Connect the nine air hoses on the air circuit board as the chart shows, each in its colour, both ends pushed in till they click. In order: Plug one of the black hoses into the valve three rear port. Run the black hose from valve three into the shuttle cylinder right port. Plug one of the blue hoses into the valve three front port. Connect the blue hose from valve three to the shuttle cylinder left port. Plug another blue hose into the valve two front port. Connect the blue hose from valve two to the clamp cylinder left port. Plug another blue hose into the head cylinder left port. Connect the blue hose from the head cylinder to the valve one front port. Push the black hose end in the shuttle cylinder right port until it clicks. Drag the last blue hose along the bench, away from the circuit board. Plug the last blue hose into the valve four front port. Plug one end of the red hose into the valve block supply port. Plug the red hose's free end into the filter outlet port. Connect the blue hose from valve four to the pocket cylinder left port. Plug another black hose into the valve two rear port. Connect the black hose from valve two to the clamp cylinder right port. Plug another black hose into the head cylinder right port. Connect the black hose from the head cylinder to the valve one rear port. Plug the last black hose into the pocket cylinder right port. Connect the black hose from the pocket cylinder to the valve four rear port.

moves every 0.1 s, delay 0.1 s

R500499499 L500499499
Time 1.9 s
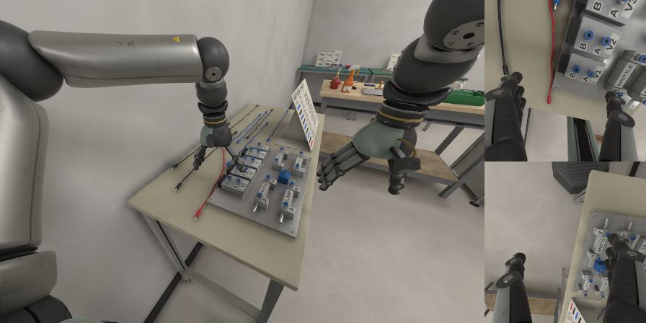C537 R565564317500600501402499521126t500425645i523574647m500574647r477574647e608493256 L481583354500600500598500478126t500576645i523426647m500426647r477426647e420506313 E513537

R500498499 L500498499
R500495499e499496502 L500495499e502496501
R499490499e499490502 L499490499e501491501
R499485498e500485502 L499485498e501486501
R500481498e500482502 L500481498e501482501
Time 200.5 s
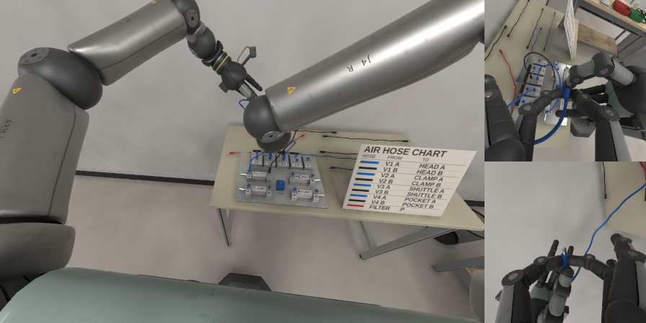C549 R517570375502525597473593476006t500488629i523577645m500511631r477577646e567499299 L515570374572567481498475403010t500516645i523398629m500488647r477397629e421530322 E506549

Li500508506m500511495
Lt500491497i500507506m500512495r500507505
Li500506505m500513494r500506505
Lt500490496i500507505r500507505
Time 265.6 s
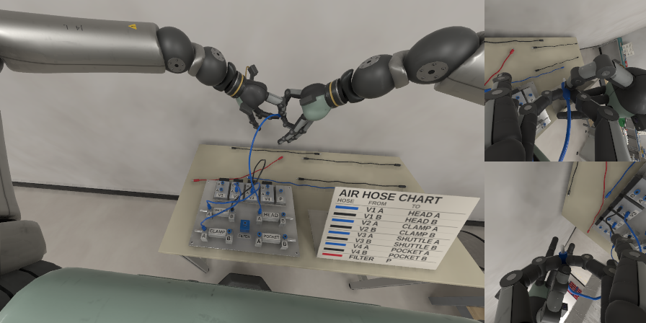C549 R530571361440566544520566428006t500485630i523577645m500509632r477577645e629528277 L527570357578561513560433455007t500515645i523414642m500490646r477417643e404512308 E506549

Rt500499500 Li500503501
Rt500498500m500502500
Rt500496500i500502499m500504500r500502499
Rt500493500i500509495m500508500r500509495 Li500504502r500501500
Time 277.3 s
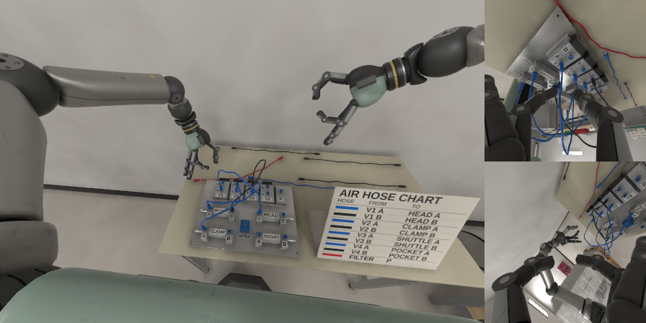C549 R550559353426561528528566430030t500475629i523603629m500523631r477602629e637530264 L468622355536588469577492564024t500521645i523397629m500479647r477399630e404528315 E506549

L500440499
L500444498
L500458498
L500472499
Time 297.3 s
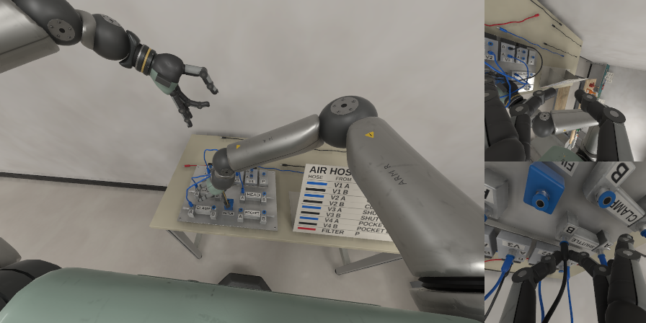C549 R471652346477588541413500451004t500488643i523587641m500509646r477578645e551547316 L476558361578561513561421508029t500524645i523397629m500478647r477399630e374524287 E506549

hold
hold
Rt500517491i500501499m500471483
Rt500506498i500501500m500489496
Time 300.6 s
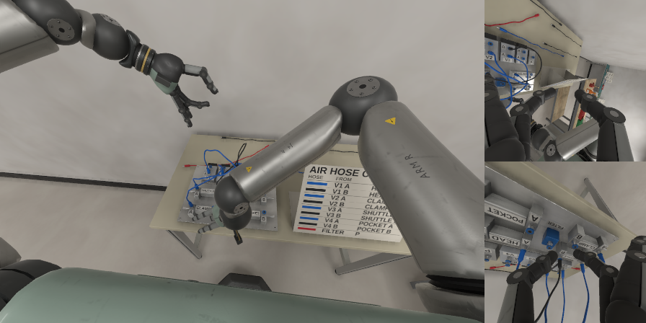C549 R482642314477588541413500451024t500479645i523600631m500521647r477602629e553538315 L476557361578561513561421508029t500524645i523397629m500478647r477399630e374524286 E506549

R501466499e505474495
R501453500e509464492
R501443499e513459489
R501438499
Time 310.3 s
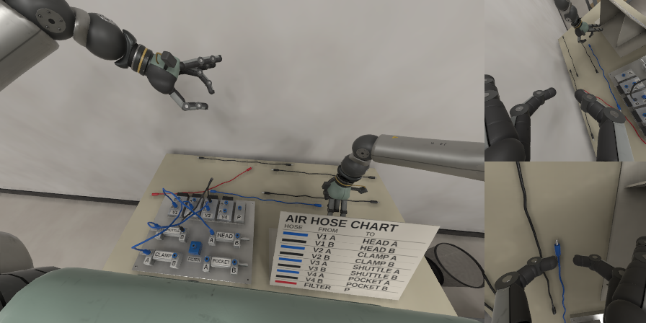C549 R590660332499600493490493401022t500479629i523603629m500519630r477602629e627547285 L475557360578562513464561429029t500524645i523397629m500478647r477399630e373536291 E506549

R496523506500502500500
R498521504
R499517501 L500499498
R500514499
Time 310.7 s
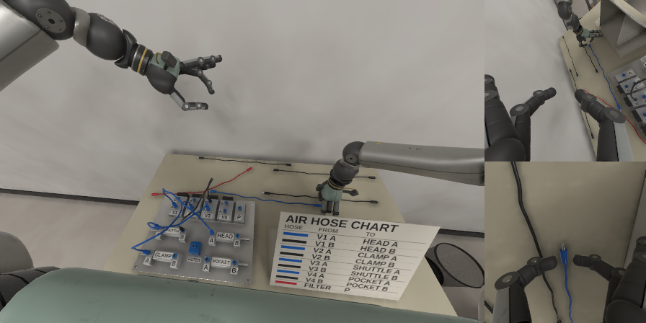C549 R589670335499600493488493401022t500479629i523603629m500519630r477602629e623553289 L475557360578562513464561429029t500524645i523397629m500478647r477399630e373536291 E506549

R500510499
R500506499t500501500m500499500
R500503499t500505500m500495500
R500502499
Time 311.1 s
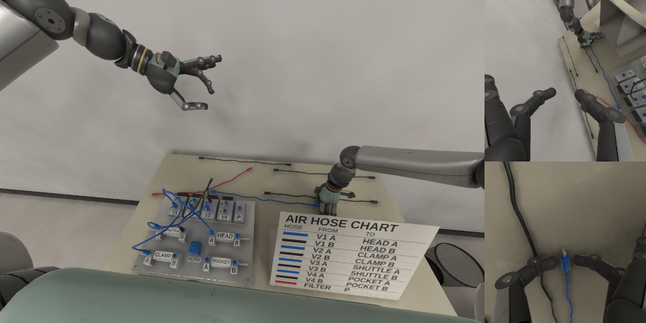C549 R589674335499600493488493401022t500479629i523603629m500519630r477602629e622556291 L475557360578562513464561429029t500524645i523397629m500478647r477399630e373536291 E506549

Rm500495500
Rt500504500m500495500
Rm500495500
Rt500503500m500495500
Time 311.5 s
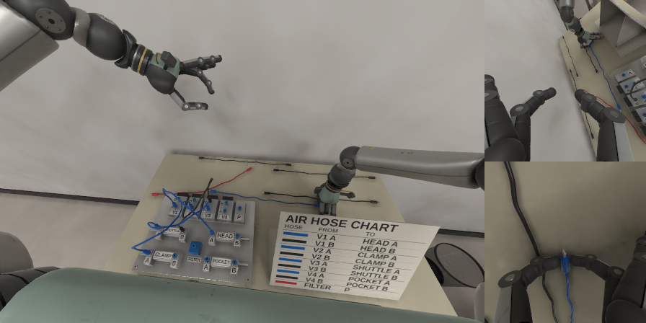C549 R589674335499600493488493401012t500483629i523603629m500513630r477602629e622556291 L475557360578562513464561429029t500524645i523397629m500478647r477399630e373536291 E506549

Rt500504500m500495500
Rt500502499i500499501m500495498
Rt500509495i500495504m500486491r500497502
Rt500515491i500494505m500478484r500494505
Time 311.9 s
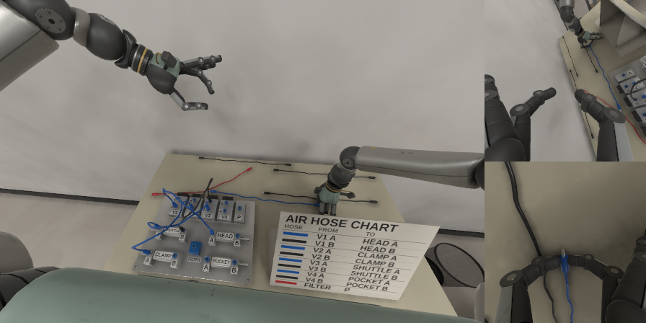C549 R589674335499600493488493401008t500485629i523602629m500510631r477602630e622556291 L475557360578562513464561429029t500524645i523397629m500478647r477399630e373536291 E506549

Rt500516490i500494505m500476482r500494505
R500498499i500494505r500494505
R501495498i500494505r500494505
R507491498i500493505r500493505e502493498
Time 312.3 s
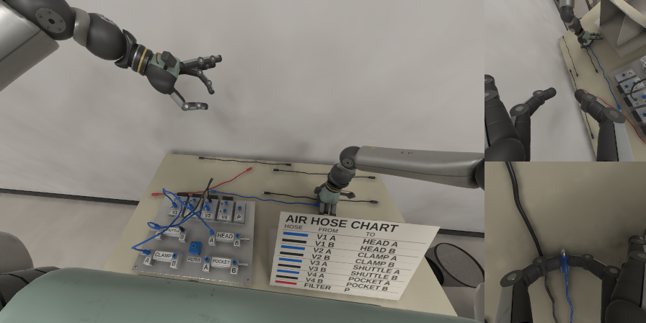C549 R589674335499600493488493401005t500486628i523596634m500509630r477596634e622556291 L475557360578562513464561429029t500524645i523397629m500478647r477399630e373536291 E506549

R516488497i500493504m500476482r500493505
R527488496i500494504r500496503e513498484
R538490493t500515490i500493504r500496503e517501480 Le501498501
R546493493i500493504r500498501
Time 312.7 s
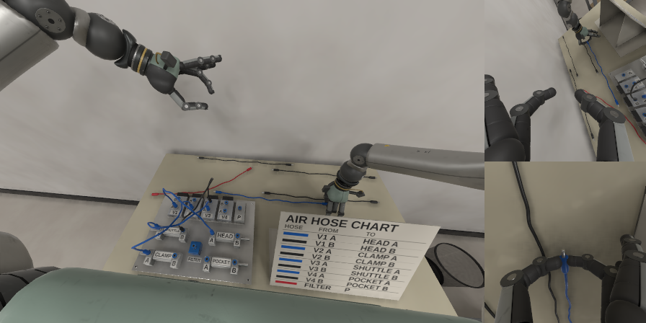C549 R598669334499600493488493401005t500487628i523588640m500509630r477589640e626553287 L475557360578562513464561429029t500524645i523397629m500478647r477399630e373536291 E506549

R549496494i500495503r500499500
R549498493i500496502r500501499
R548498494r500498501e510506485
R549499495r500496502
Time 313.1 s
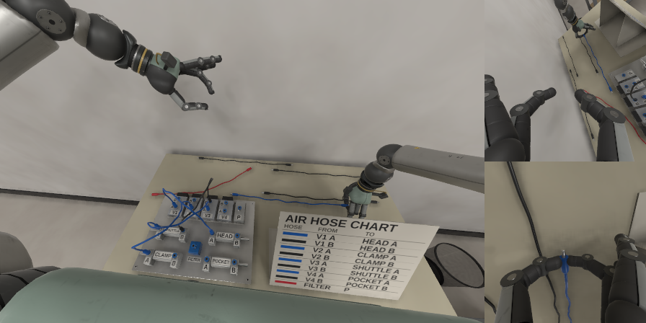C549 R619668332499600493488493401005t500487628i523582644m500509630r477588641e632553278 L474557360578562513464561429029t500524645i523397629m500478647r477399630e373536291 E506549

R548500494
R549499495i500498500r500496502
R549499495r500496502
R549500494e499509500
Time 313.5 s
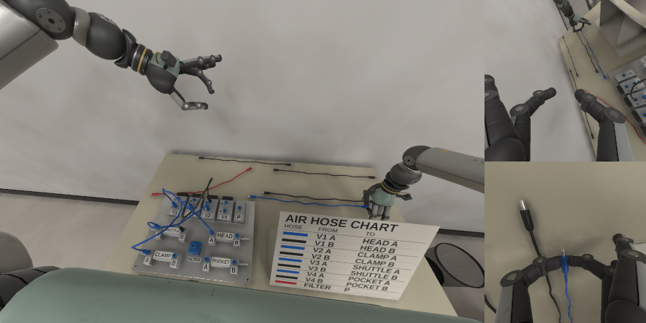C549 R640668330498600493488493401005t500487628i523579645m500509630r477583643e635555273 L475557360578562513464561429029t500524645i523397629m500478647r477399630e373535291 E506549

R547503494
R543507493
R537509495i500499501r500498501
R526509496501501499500
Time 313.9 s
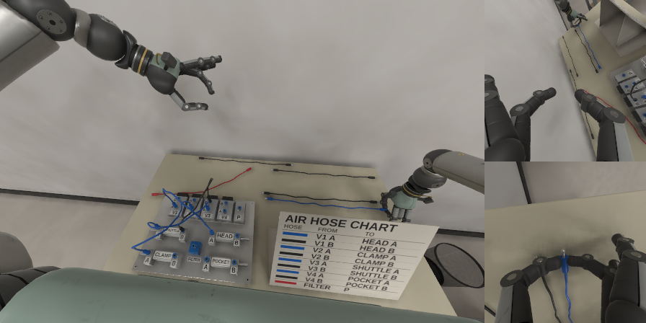C549 R660671328498600493488492401005t500487628i523578644m500509630r477580644e634559274 L474557360578562513464561429029t500524645i523397629m500478647r477399630e373536291 E506549

R515507497
R506503497
hold
R500500499
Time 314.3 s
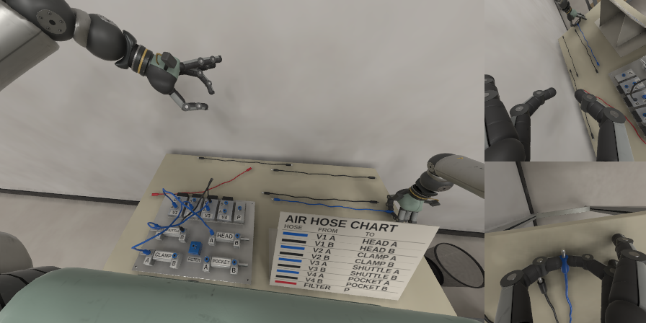C549 R666673327499600493487493401005t500487628i523579645m500509630r477579645e632563277 L475557360578562513464561429029t500524645i523397629m500478647r477399630e373536291 E506549

hold
Rt500512493i500499500m500481487
Rt500504498m500493496
R500500499t500499500i500499500m500499500r500499500
Ri500500501m500501500r500499500
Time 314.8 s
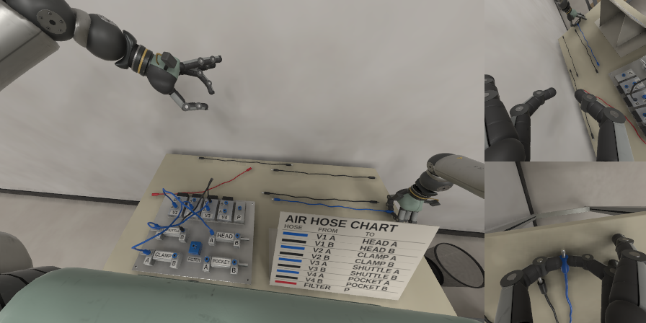C549 R666674327499600493487493401005t500486628i523579644m500509630r477580645e632563277 L475557360578562513464561429029t500524645i523397629m500478647r477399630e373536291 E506549

Rt500499500r500499500
Rt500499499m500500499r500500501
Rt500497499i500499500m500502499r500499501
Rt500493500i500503498m500508499r500507496
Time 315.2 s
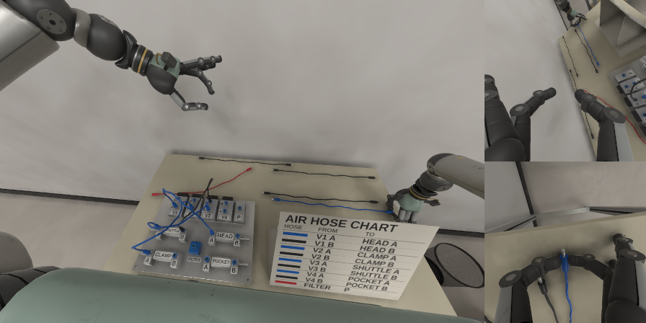C549 R666674327499600493487493401009t500485629i523580645m500511631r477580644e632563277 L475557360578562513464561429029t500524645i523397629m500478647r477399630e373536291 E506549

Rt500492500i500514491m500509499r500515490
Rt500496501i500515491m500507500r500517489
Rt500499501i500517488m500503501r500515490
Ri500512491r500510493
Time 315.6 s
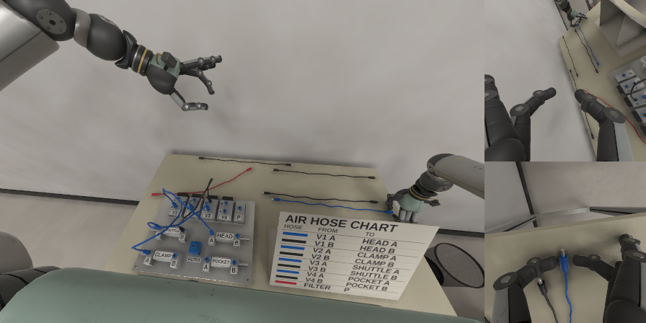C549 R666674327499600493487493401023t500478628i523590639m500519630r477592637e632563277 L475557360578562513464561429029t500524645i523397629m500478647r477399630e373536291 E506549

Ri500508493r500506495
R498494499i500505496
R499489499r500502498
R499480499
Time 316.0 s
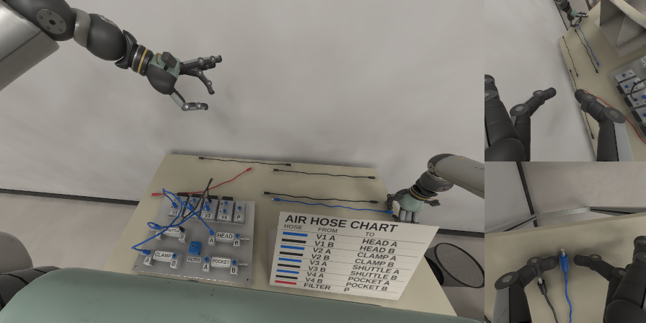C549 R666673327499600493487493401023t500479629i523601630m500520631r477601631e632562276 L474557360578562513464561429029t500524645i523397629m500478647r477399630e373536291 E506549

R499473498
R499469498r500503497
R499471498
R499477499
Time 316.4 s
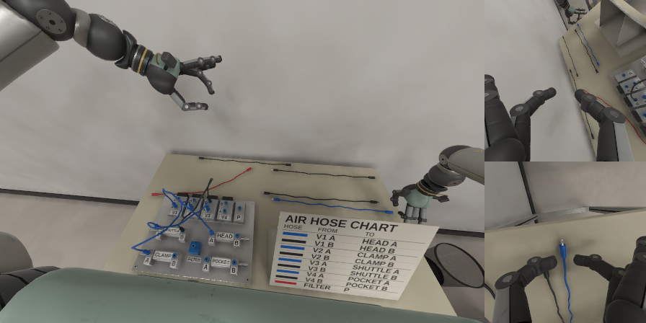C549 R666663327499600494487494401023t500479629i523603629m500520631r477601631e635556273 L474557360578562513464561429029t500524645i523397629m500478647r477399630e373536291 E506549

R499486499
R499493499
hold
hold
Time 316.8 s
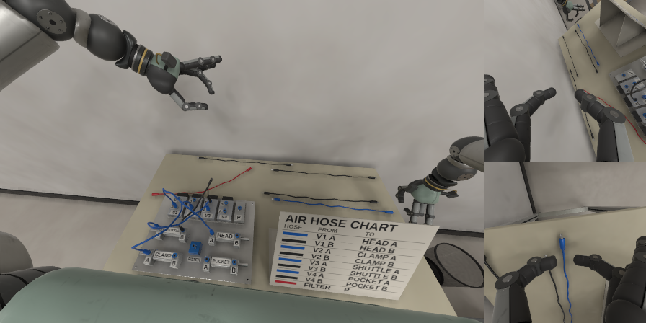C549 R666656327499600494487493401023t500479629i523603629m500520631r477601631e636553271 L474557360578562513464561429029t500524645i523397629m500478647r477399630e373536291 E506549

hold
hold
hold
R499498499
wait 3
R493499499500503500500
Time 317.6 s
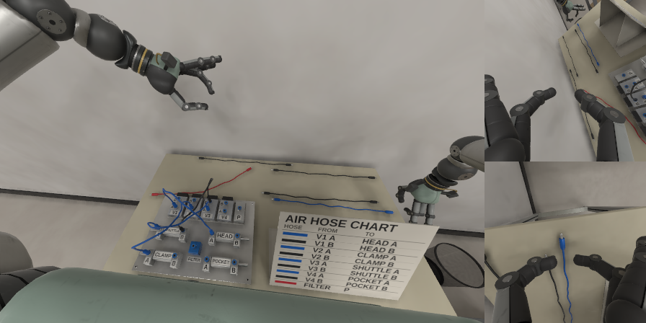C549 R666656327499600493487493401023t500479629i523603629m500520631r477601631e636553271 L474557360578562513464561429029t500524645i523397629m500478647r477399630e373536291 E506549

R487498500500508499500
R477497501499515498500
R468496502499521498500
R462496503499525497500
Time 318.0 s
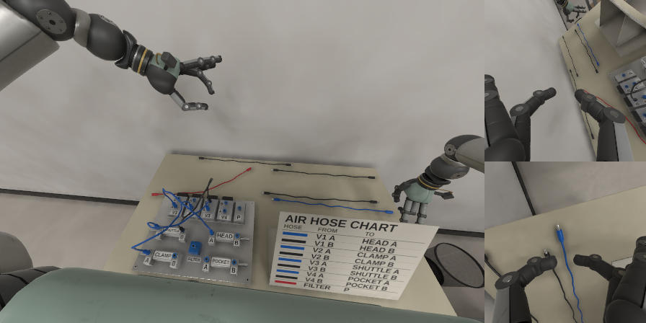C549 R659656328500600493471493405023t500479629i523603629m500520631r477601631e637552270 L474557360578562513464561429029t500524645i523397629m500478647r477399630e373536291 E506549

R460496503499528496500
R459496503500529496500
R458496503500529497500
R458496503500529497500
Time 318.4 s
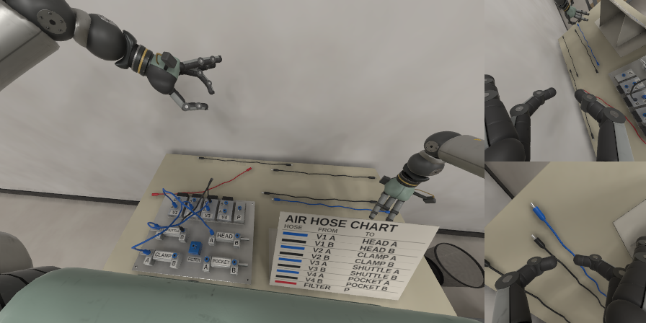C549 R642654329502600492434496425023t500479629i523603629m500520631r477601631e638553268 L475557360578562513464561429029t500524645i523397629m500478647r477399630e373536291 E506549

R459496504500529497500e494497511
R458496504501529496500e493493514
R459495504501528496500e492495515
R459496503502529497500e491495516 Le502500502
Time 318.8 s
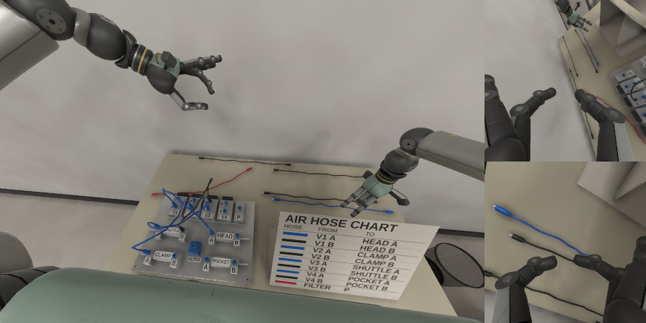C549 R624653331504600492409500459023t500479629i523603629m500520631r477601631e636552271 L475557360578562513464561429029t500524645i523397629m500478647r477399630e373536291 E506549

R458497503502529497500e491496517
R458496503502529497500e489494519
R459496503502529497500e488494520
R459496503503529498500e486497519
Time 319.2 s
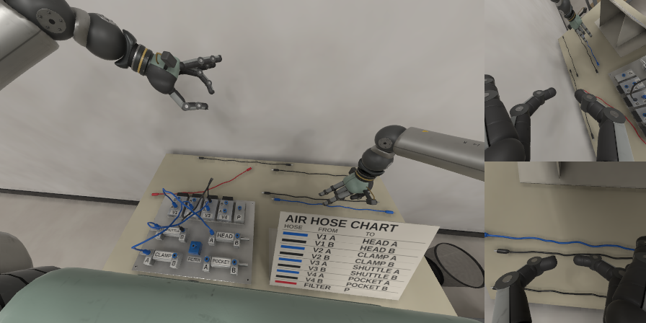C549 R606652333505600494400506501023t500479629i523603629m500520631r477601631e633549277 L475557360578562513464561429029t500524645i523397629m500478647r477399630e373536291 E506549

R460496503503529498500
R460496504504529498500e486499519
R459496503504529499500e482495521
R460496503504529499500e481498521
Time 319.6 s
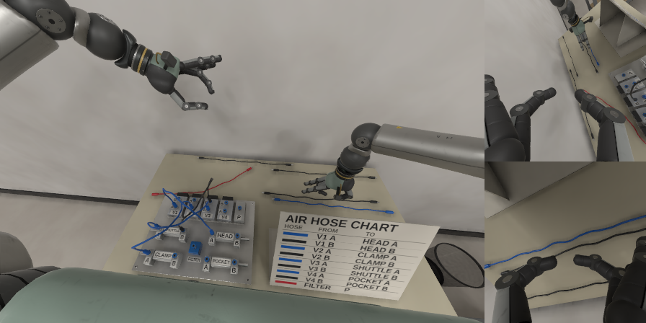C549 R589650335506600496410507543023t500479629i523603629m500520631r477601631e627548285 L475557360578562513464561429029t500524645i523397629m500478647r477399630e373536291 E506549

R459496503504529499500e480502521
R459497503504529500500e479496521
R460496503504529501500e478496520
R461496504504529501500e478501519
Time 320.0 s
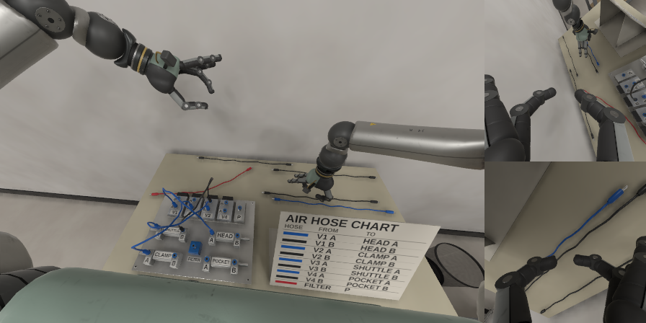C549 R571649336506600500437504577023t500479629i523603629m500520631r477601631e619546293 L475557360578562513464561429029t500524645i523397629m500478647r477399630e373536291 E506549

R459497503504529502500e478506518
R460496503504528502500e478507517
R461497503504528502500e479508516
R464500503504527503500e479508514
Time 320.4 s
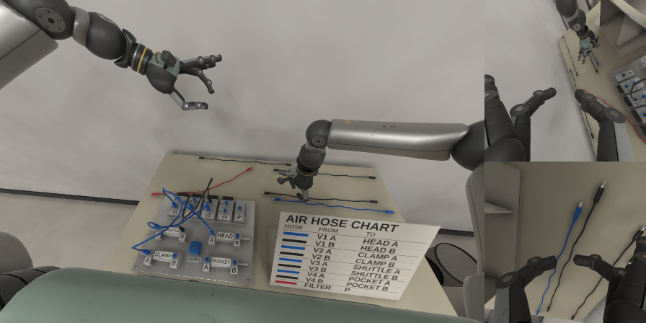C549 R553648338504600503475498597023t500479629i523603629m500520631r477601631e610548301 L475557360578562513464561429029t500524645i523397629m500478647r477399630e373536291 E506549

R467504502503524503500e479508513
R476512502502518503500
R485519500502511502500
R494519499501505501500
